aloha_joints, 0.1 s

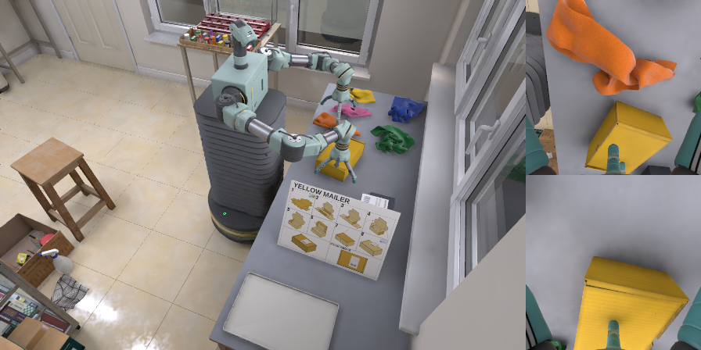R joints 89 25 -99 84 118 -102 -60, 554 -144 833, 0 -8 -100, -87 48 -4, 142, tips 0 -103 132, 89 52 133, -89 52 133. L joints 67 44 -59 110 133 -141 -24, 467 242 881, 0 0 -100, 75 66 0, 142, tips 0 102 133, 88 -51 134, -88 -51 134. Torso joints 305. Base. Camera 650 -1278 2036, -26 61 -75, 93 36 -3
[1.168, 0.774, -1.023, 1.925, 2.326, -2.454, -0.427, 1.00, 0.000, 0.102, 0.133, 0.088, -0.051, 0.134, -0.088, -0.051, 0.134, 1.545, 0.440, -1.721, 1.473, 2.067, -1.779, -1.039, 1.00, 0.000, -0.103, 0.132, 0.089, 0.052, 0.133, -0.089, 0.052, 0.133, 0.305, 0.000, 0.000, 0.000]

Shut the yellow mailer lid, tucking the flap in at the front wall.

[1.189, 0.780, -1.040, 1.928, 2.330, -2.439, -0.431, 1.00, 0.000, 0.102, 0.133, 0.088, -0.051, 0.134, -0.088, -0.051, 0.134, 1.553, 0.433, -1.734, 1.475, 2.072, -1.795, -1.032, 1.00, 0.000, -0.103, 0.132, 0.089, 0.052, 0.133, -0.087, 0.054, 0.133, 0.320, 0.000, 0.000, 0.000]
